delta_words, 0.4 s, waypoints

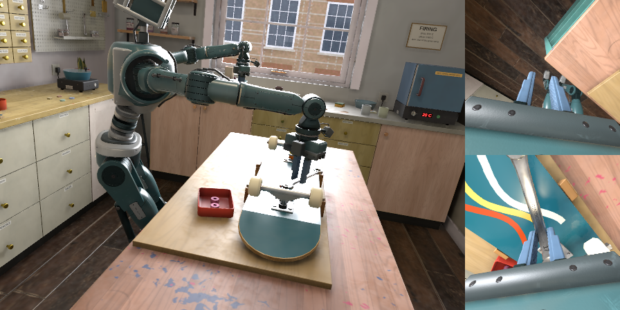R 230 368 929, -1 100 1, 73 1 -69, 18. L 67 259 1834, -1 100 0, 27 0 -96, 26. Base. Camera 492, 3 32 95, 100 -10 0

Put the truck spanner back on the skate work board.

R left 2 away 5 ccw 4 close 18 L right 0 B500500500
